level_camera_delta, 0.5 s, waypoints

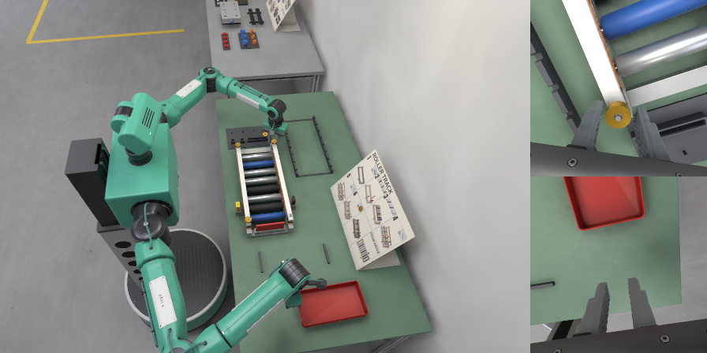R 113 1159 374, 0 100 0, 15 0 -99, 22. L 82 1247 1172, 0 100 0, -93 0 36, 36. Base. Camera 1350, 2 80 61, 100 -3 0

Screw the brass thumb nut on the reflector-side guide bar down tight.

R500500500 L500501500501380501500 B500500500
